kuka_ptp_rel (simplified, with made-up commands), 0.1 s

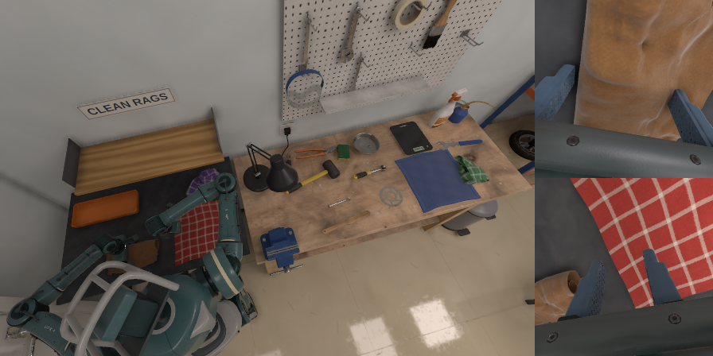R joints 98 33 -91 126 -97 94 -54, 376 -96 131, 25 -7 -97, -55 -83 -8, 40. L joints 89 39 -102 106 84 -77 -42, 437 148 14, 2 0 -100, -94 33 -2, 97. Torso joints 423. Base. Camera -163 -303 1218, 41 -23 -88, -55 -83 -4

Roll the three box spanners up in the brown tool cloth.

L: PTP_REL {A1 0.00, A2 0.18, A3 -0.02, A4 0.34, A5 -0.08, A6 -0.01, A7 0.17}
L: GRIP(97.3)
